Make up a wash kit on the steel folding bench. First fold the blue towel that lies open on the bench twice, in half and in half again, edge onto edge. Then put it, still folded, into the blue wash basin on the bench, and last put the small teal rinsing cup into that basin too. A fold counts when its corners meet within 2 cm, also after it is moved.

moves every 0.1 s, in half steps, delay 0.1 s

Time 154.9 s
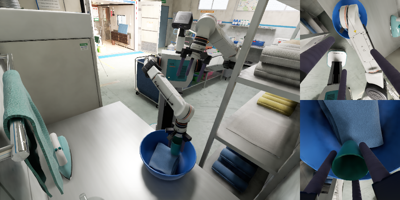C531 R549664397500600500400500495069e507576485 L553567427480597486408477469106e638553484

R500506504
R498508504
R498508504
R498508504
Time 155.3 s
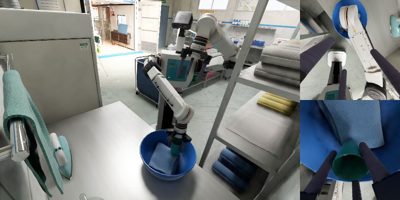C531 R549665397500600500400500495069e508577485 L553567427480597486408477469106e638553484

R500510506
R500508506
R498508504
R498506504
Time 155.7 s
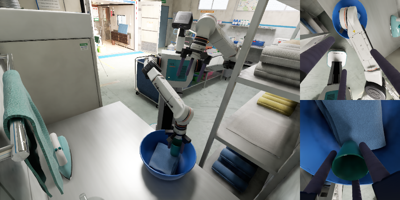C531 R549668398500600500400500495069e508578485 L553567427480597486408477469106e638553484

hold
R498500504
hold
R498500504500500500509
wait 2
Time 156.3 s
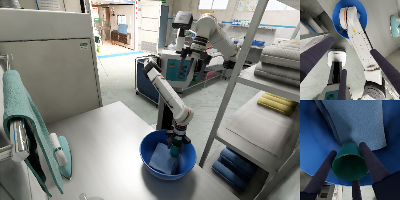C531 R549668397500600500400500495072e508579484 L553567427480597486408477469106e638553484

hold
R500498504500500500515
hold
hold
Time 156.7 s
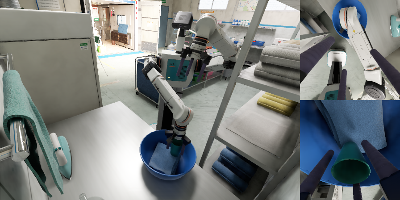C531 R549669397500600500400500495084e508579484 L553567427480597486408477469106e638553484

R498482504
R498458504
R498438504
R500430504
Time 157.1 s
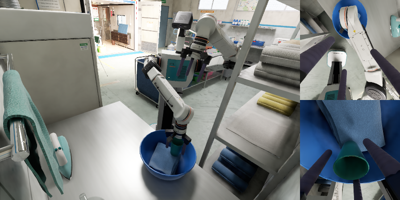C531 R549666397500600500400500495093e507576485 L553567427480597486408477469106e638553484

R498426504
R498426504
R481432514
R456442527500500500504e462452512
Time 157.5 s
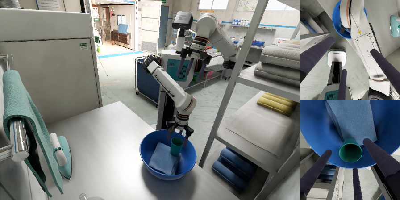C531 R549649397500600499400500495093e507568486 L553567427480597486408477469106e638553484

R432456539
R416470550500500500506
R409478551
R407482550
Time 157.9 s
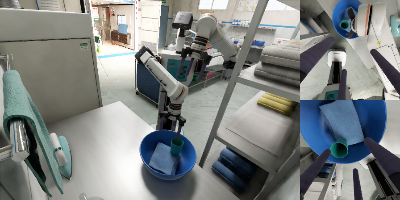C531 R536640405500600499400500495099e491555492 L553567427480597486408477469106e638553484

R409482551
R409482551502500501504
R409480551
R412482550
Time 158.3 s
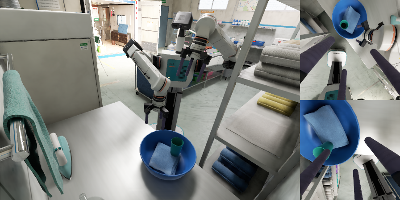C531 R518636414500600499400500495103e472548502 L553567427480597486408477469106e637553484

R424484542
R443486533e469490526
R467492521
R490496509502500501500
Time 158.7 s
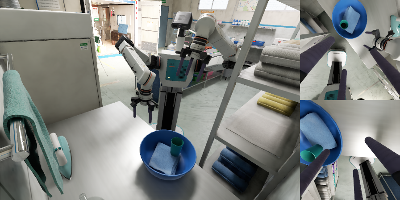C531 R500633423500600499400500495103e459544512 L553567428481597486408477469106e637553484

hold
hold
hold
hold
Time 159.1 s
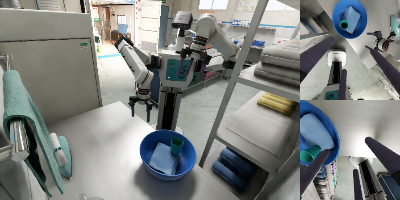C531 R497633425500600500400500495103e458544513 L553567427481597486408477469106e637553484

hold
R504496502
R504496502
hold
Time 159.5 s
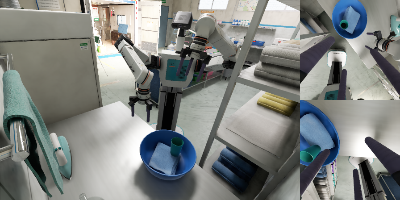C531 R497633425500600500400500495103e458544513 L553567427481597486408477469106e637553484

hold
hold
hold
hold
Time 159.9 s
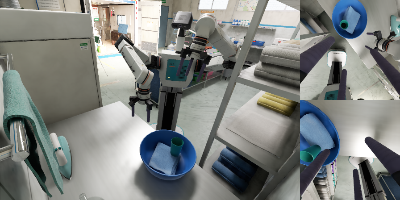C531 R497632425500600500400500495103e458544513 L553567427481597486408477469106e638553484

hold
hold
hold
hold
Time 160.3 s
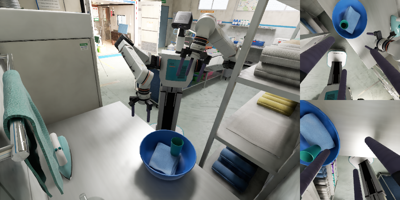C531 R497632425500600500400500495103e458544513 L553567427481597486408477469106e638553484

done
